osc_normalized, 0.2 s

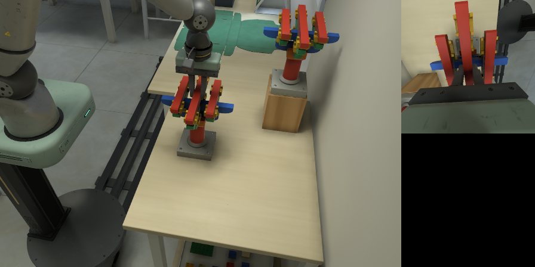R 510 115 972, -1 0 -100, -100 -2 1, 19. Base. Camera 658 -592 1524, -14 70 -70, 98 20 1

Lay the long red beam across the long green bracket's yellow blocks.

[-0.005, 0.001, -0.052, 0.000, 0.000, 0.000, 1.00, 0.000, 0.000, 0.000]
